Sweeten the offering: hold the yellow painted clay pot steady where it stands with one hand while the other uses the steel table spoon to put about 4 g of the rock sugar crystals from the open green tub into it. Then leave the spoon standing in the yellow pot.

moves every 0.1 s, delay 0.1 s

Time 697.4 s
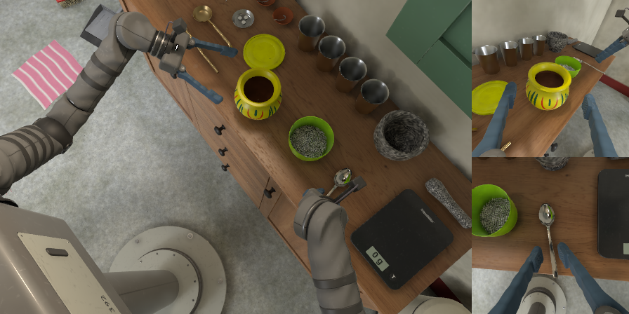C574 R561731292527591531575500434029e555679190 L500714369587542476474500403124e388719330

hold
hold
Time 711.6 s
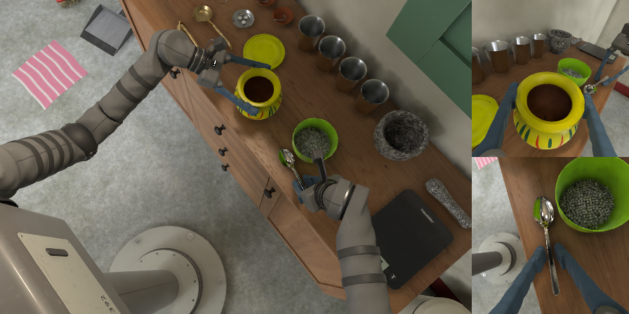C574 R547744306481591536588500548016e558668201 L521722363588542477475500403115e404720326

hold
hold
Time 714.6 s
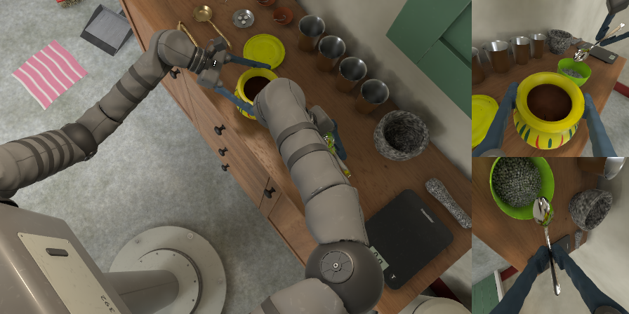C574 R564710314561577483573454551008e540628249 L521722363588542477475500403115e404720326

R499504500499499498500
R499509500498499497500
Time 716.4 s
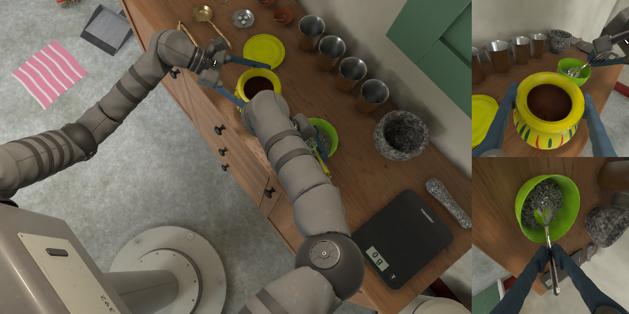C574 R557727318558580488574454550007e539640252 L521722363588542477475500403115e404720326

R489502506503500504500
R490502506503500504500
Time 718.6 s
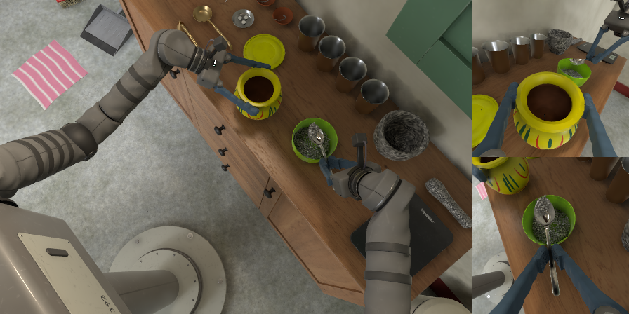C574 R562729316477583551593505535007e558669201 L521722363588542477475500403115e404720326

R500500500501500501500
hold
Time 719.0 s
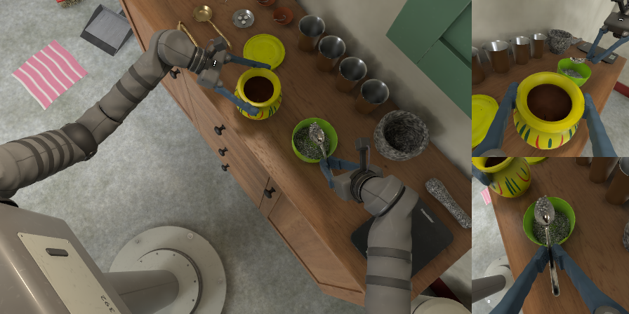C574 R562729316476582552593505536007e558670201 L521722363588542477475500403115e404720326

hold
R499497502500500499500
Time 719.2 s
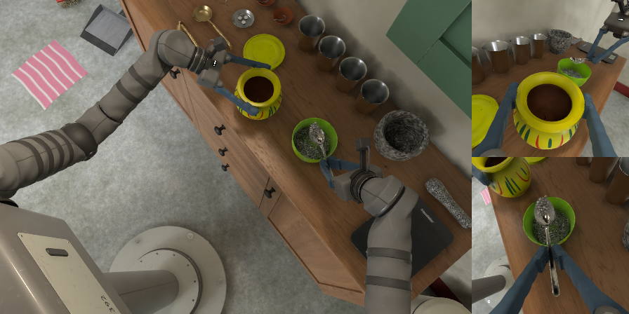C574 R562729316476582552593505536007e558670201 L521722363588542477475500403115e404720326

R498493503500499498500
R494485508499497497500
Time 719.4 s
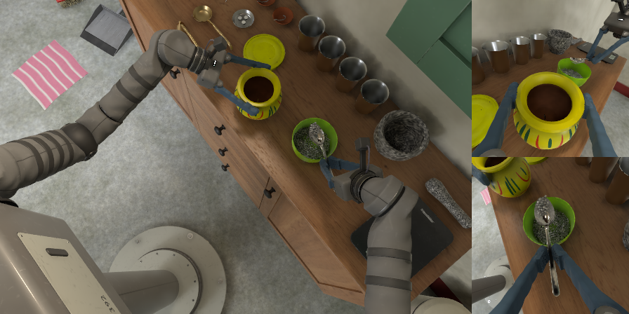C574 R562729316476582552593505536007e558669201 L521722363588542477475500403115e404720326

R490477512498495495500
R486470517497494493500
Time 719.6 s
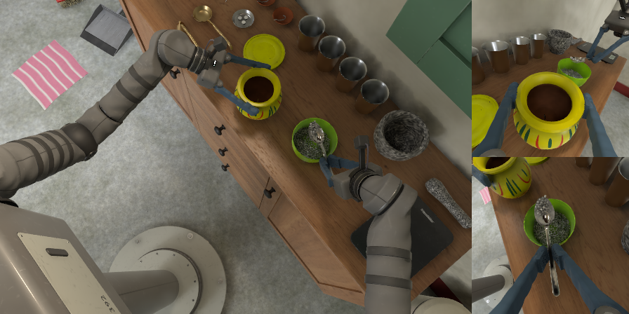C574 R561726317477583551593503537007e558667203 L521722363588542477475500403115e404720326

R484468520496493492500
R481472523496494493500
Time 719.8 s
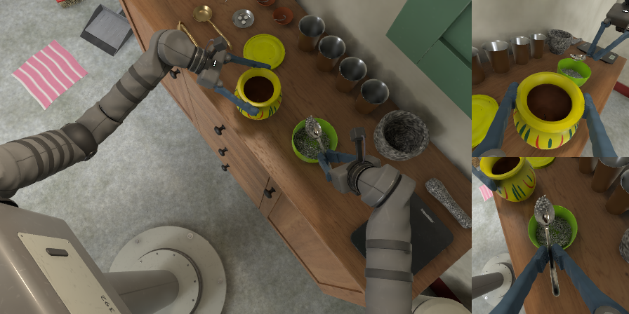C574 R558721320478584549591500540007e559663207 L521722363588542477475500403115e404720326

R477478526496494493500
R473485527497494494500
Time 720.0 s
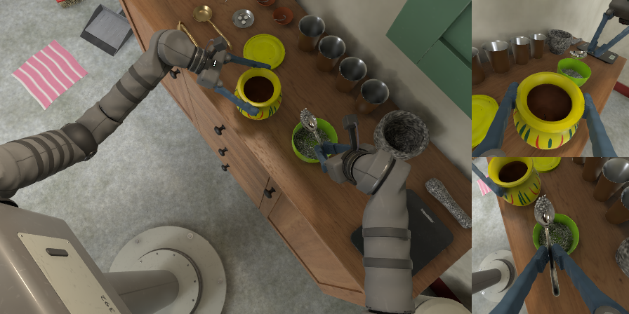C574 R555716324480586546590497544007e558660212 L521722363588542477475500403115e404720326

R470490529497494493500
R469493530498495494500
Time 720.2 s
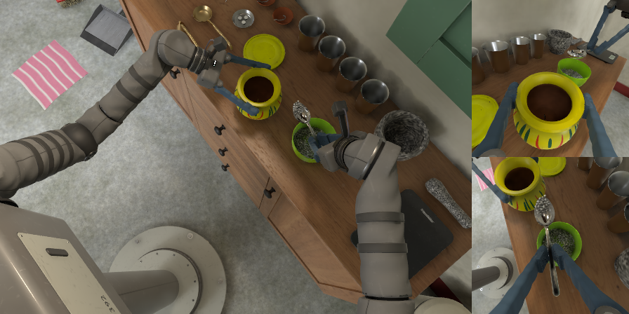C574 R551714328482588544588495547008e557657218 L521722363588542477475500403115e404720326

R468495531498495494500
R468495532498495494500
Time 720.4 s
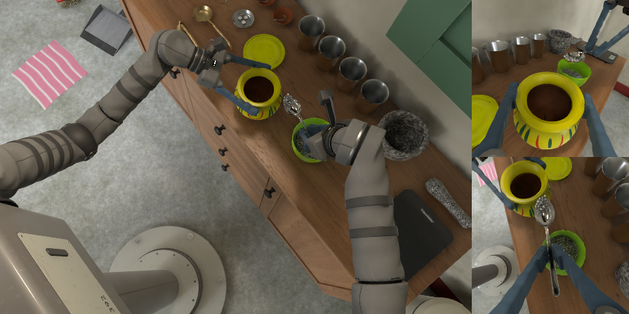C574 R545713333484589542586492550008e555656224 L521722363588542477475500403115e404720326

R467495531498495494500
R471495529498494492500
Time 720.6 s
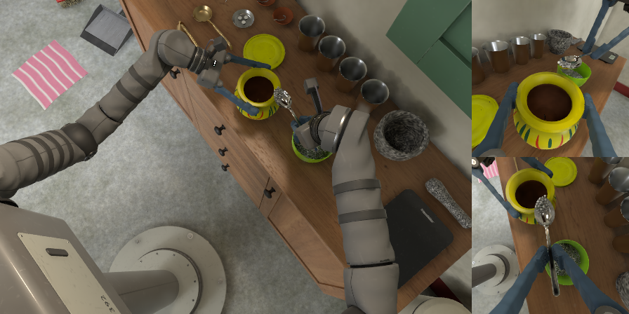C574 R540712339485590540585490552008e553654230 L522722363588542477475500403115e404720326

R475495526498494490500
R483495520498493487500
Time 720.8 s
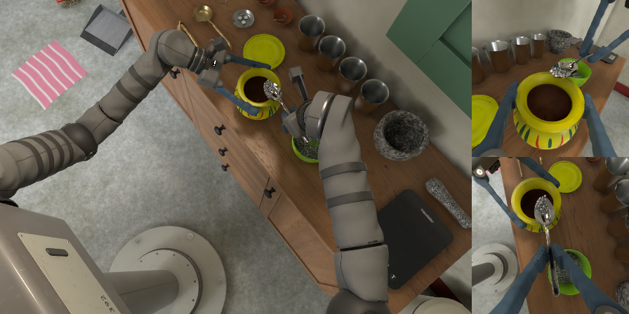C574 R535712343488591539582487555008e550652236 L521722363588542477475500403115e404720326

R491496514498492484500
R498496509499492481500
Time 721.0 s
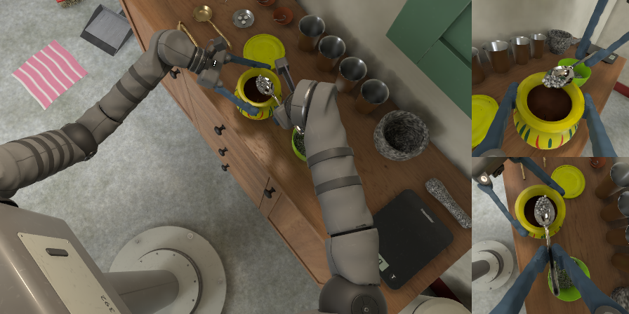C574 R532711347494593537579482559008e548649240 L521722363588542477475500403115e404720326

R501496506499491479500
R501496504499491478500
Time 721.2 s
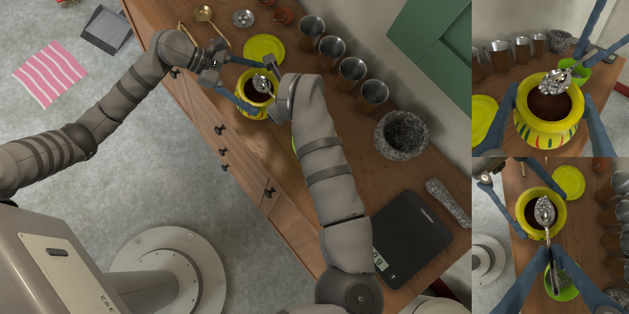C574 R532710348502593537573474563008e546646243 L521722363588542477475500403115e404720326

R501496504499491477500
R501496504499491478500
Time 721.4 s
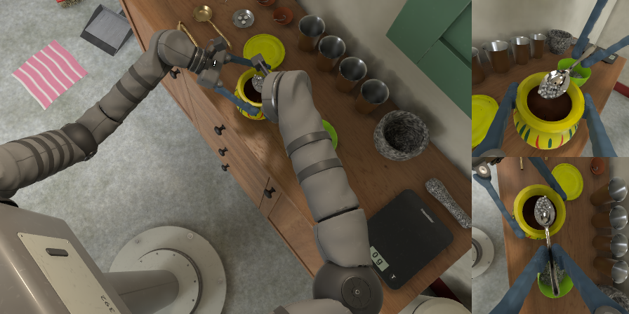C574 R532710349512592537566465566008e545643245 L521722363588542477475500403115e404720326

R501496504499490478500
R500496505499490478500
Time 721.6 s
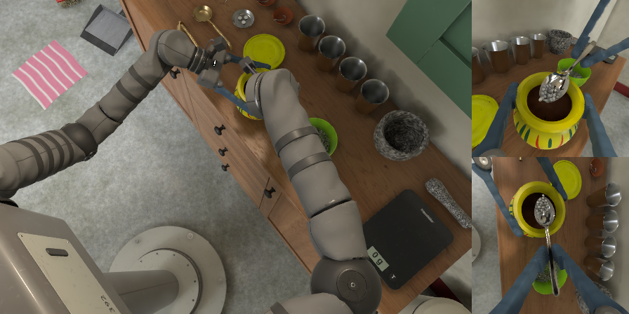C574 R532709350522590537557457570008e543640247 L521722363588542477475500403115e404720326

R500496505500489478500
R499497505501489479500e491490510
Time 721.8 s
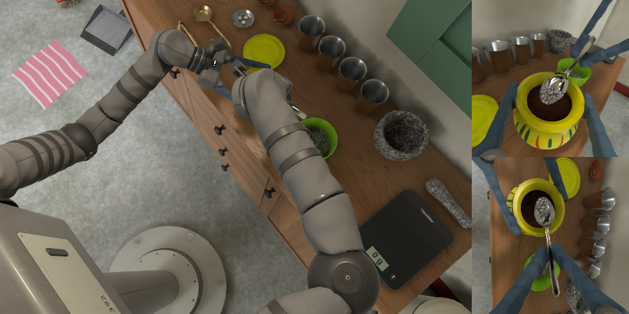C574 R532709350531587539547451573008e542637249 L521722363588542477475500403115e404720326

R499497504501489479500e492491509
R497497505501489479500e490487511
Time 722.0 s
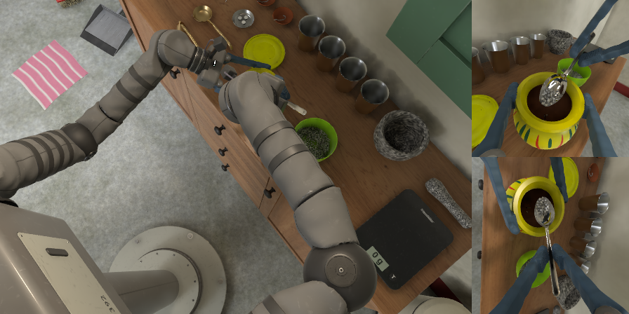C574 R532708351539582542536445575008e540636250 L521722363588542477475500403115e404720326

R496497505501489478500e487483513
R496497505500488479500
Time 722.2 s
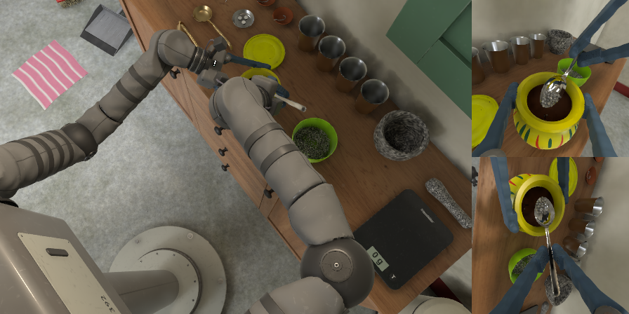C574 R531707352546577545524441577008e538633252 L521722363588542477475500403115e404720326

R496498505499488480500
R496499506497487481500
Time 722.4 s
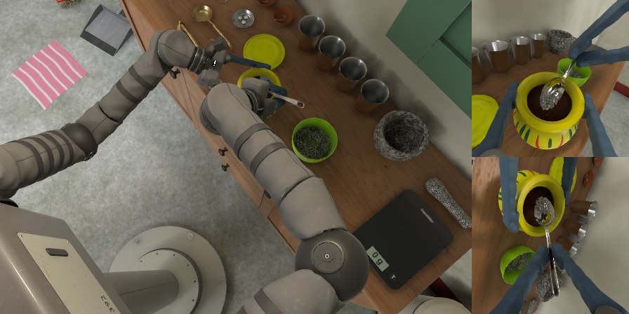C574 R531707353552571549511438578008e536631254 L521722363588542477475500403115e404720326

R496501508495486483500
R496503510493485485500
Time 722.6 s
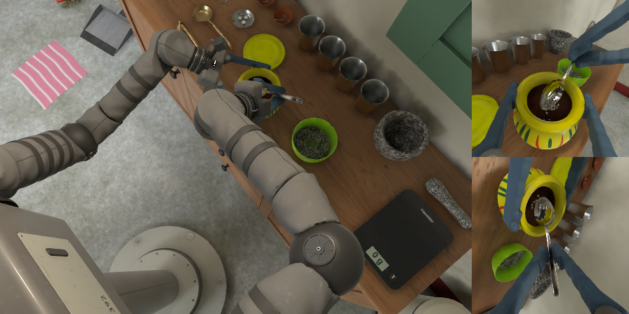C574 R530707354555565552498439579008e534629256 L521722363588542477475500403115e404720326

R496505512491484487500
R495506513489483488500
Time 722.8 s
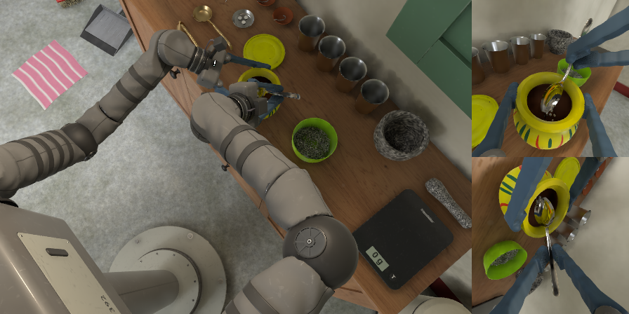C574 R529708355556563554486443581008e532629258 L521722363588542477475500403115e404720326

R494507514489482488500
R494507514489482488500
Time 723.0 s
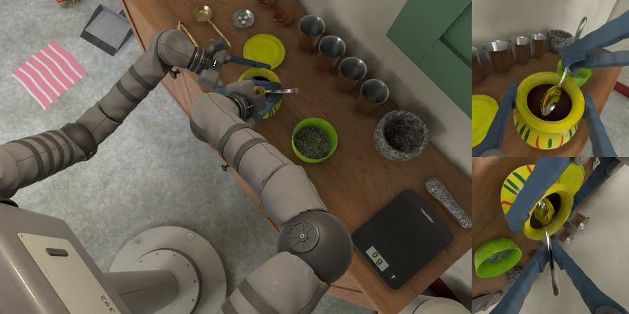C574 R528709358555562555474450582008e530628259 L521722363588542477475500403115e404720326

R493508514489483488500
R494508513488483488500
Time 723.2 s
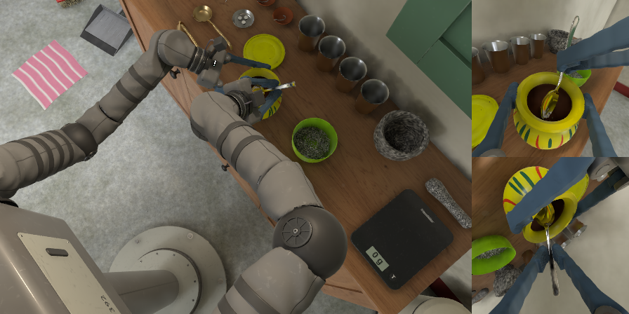C574 R527710360554562557462457582008e528628261 L521722363588542477475500403115e404720326

R495509512488483488500
R496510510488483488500
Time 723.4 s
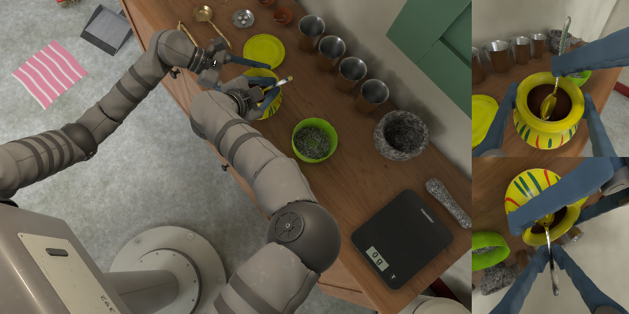C574 R526711362553562558452466581008e526628262 L521722363588542477475500403115e404720326

R496511509489484489500
R496511508491486491500
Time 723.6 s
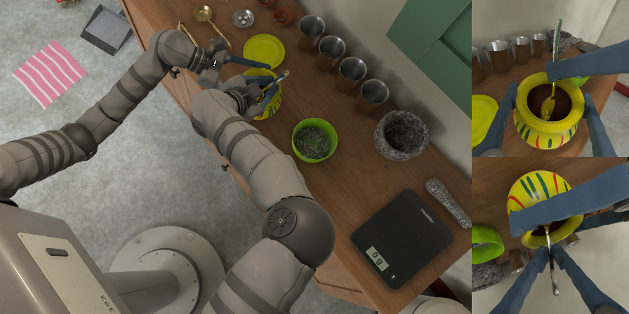C574 R525713364552562559442475577008e525628263 L522722363588542477475500403115e404720326

R497512506493490493500
R498511503496493496500
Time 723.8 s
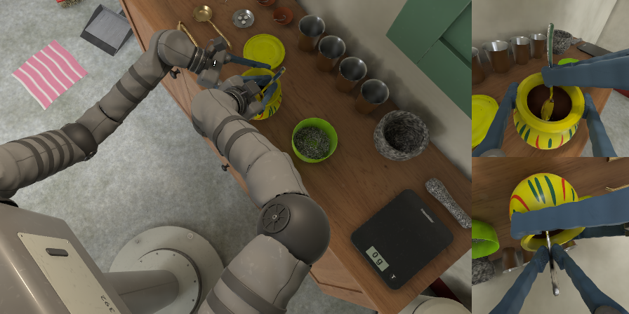C574 R525715365550562560435482574008e524628264 L521722363588542477475500403115e404720326

R499509502
hold
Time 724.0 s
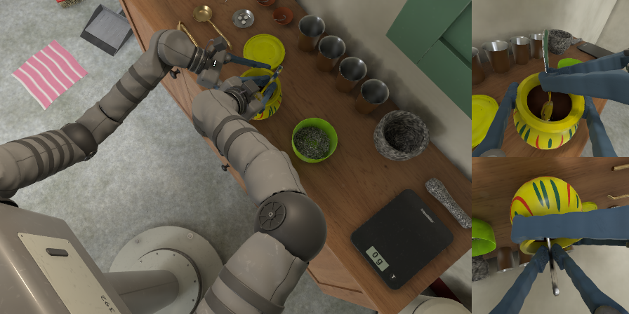C574 R525717366550563560432485571008e523629265 L521722363588542477475500403115e404720326

hold
R500501500
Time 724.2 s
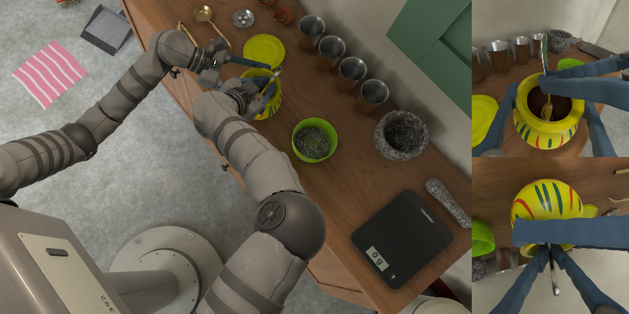C574 R525718366549563560431486571008e524630265 L521722363588542477475500403115e404720326

hold
hold
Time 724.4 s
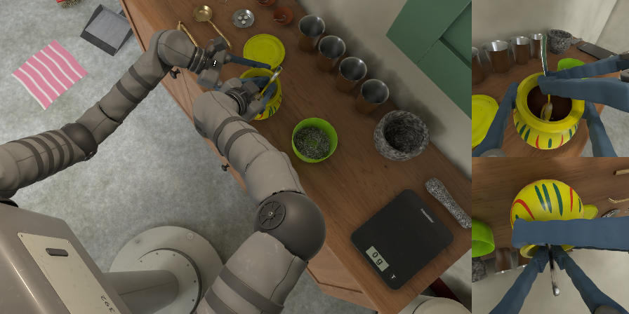C574 R525718366549563561431486571008e524630265 L521722363588542477475500403115e404720326

hold
R500500500500500499512 L500500500500500500510
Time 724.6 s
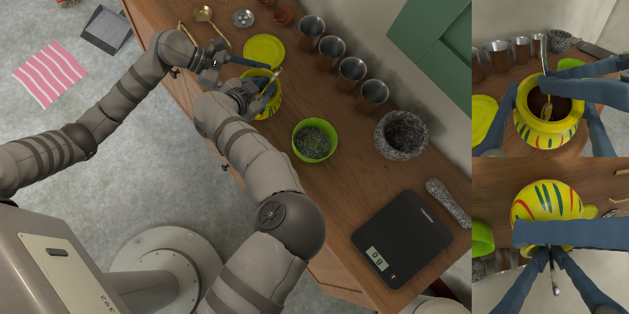C574 R525718366549563561431486571007e524630265 L521722363588542477475500403115e404720326

hold
hold
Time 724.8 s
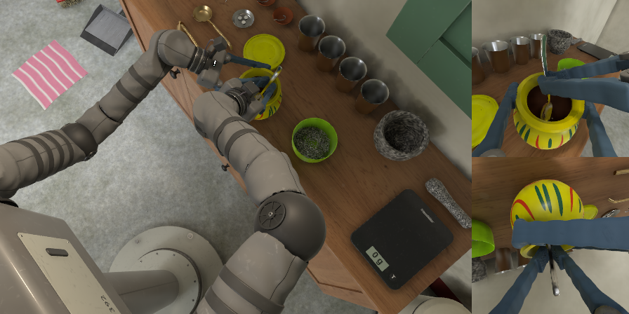C574 R525718366549562561431486571008e523630265 L521722363588542477475500403115e404720326

hold
hold
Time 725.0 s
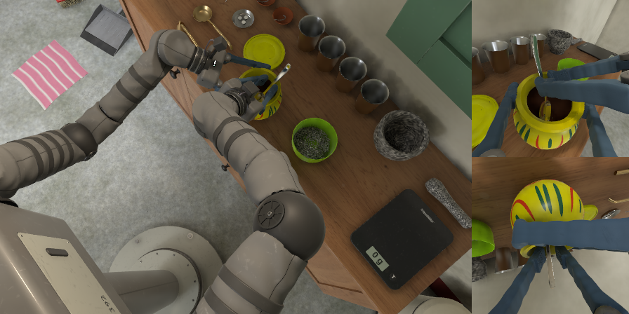C574 R525718366550562561431486571020e523630265 L521722363588542477475500403124e404720326

hold
hold
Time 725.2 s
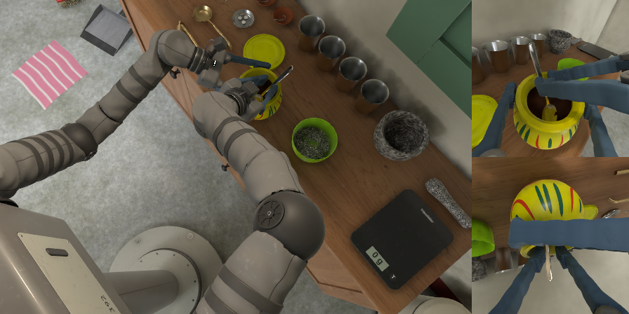C574 R525718366550562561431486571020e523630265 L521722363588542477475500403124e404720326

R499498498 L497499501
R497496497500500500503 L493498502
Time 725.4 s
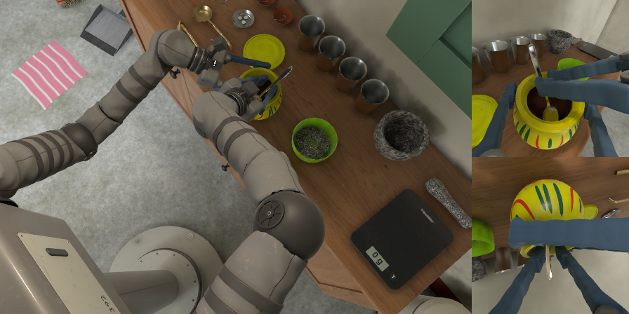C574 R525718366550562561431486571020e523630265 L521722363588542477475500403124e404720326

R495490493 L486497504
R493485490500500500511 L479495506
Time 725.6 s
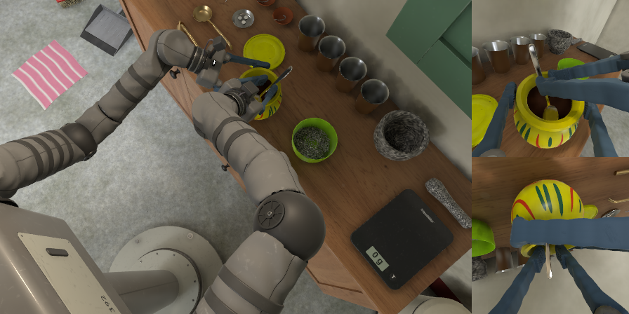C574 R524717365550562561431486571020e523628264 L520722364588542477475500403124e402720327

R490478483 L471491508
R487472476500500500525 L464487509
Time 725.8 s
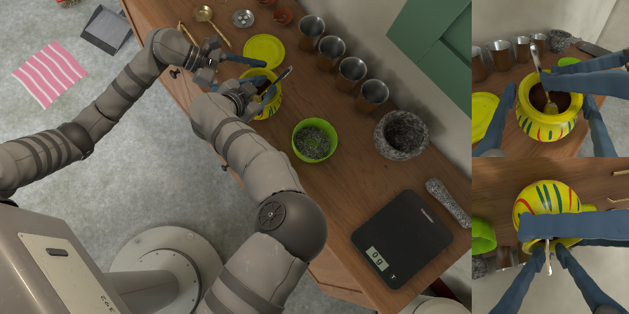C574 R523714363550562561431486571023e524625263 L517721365588542477475500403124e399720327

R485466468 L458480511e470497508
R484462463499501500512 L455475512e469495509
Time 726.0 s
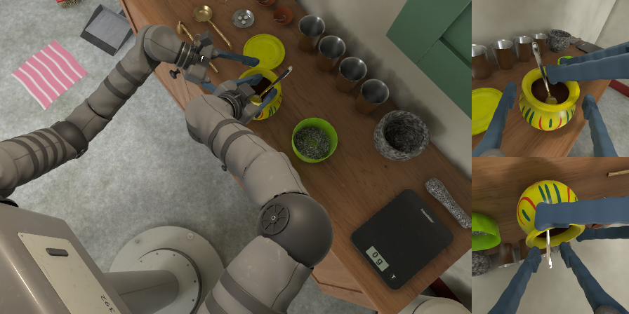C574 R521710359549562561431486571045e525619261 L511719366588542477475500403124e394720329

R485462461 L455473512e470493510
R486465463499501500504 L458475511
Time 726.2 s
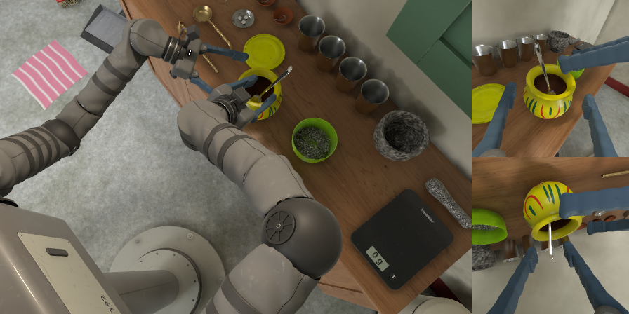C574 R518703353550562561431486571056e526612258 L503714368588542478475500403124e388719330

R489473471 L467479509
R493481479 L477485506
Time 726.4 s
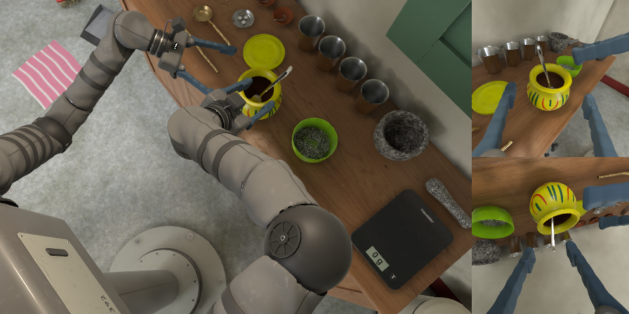C574 R516697347550562561431486571060e526606255 L496710370588542478475500403124e384717331

R496489488 L487491504
hold
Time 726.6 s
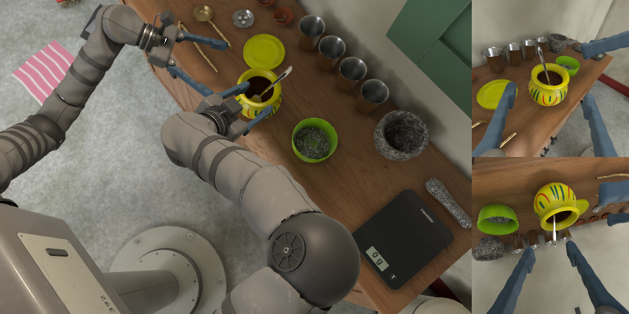C574 R515694344550562560431486571060e526603253 L492708371588542477475500403124e382717332

hold
R500500500
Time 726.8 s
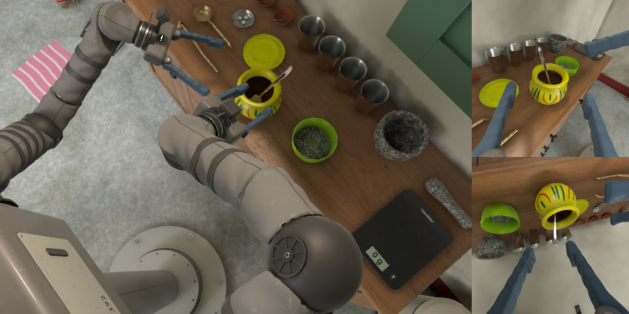C574 R514694343550562560431486571060e526603253 L491707371588542477475500403124e381716333

hold
hold
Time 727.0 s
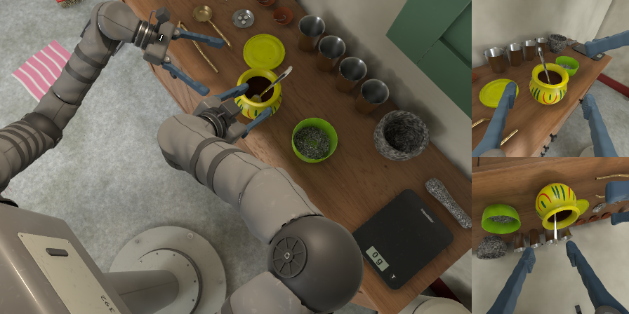C574 R514694343550562560431486571060e526603253 L491707371588542477475500403124e381716333

hold
hold
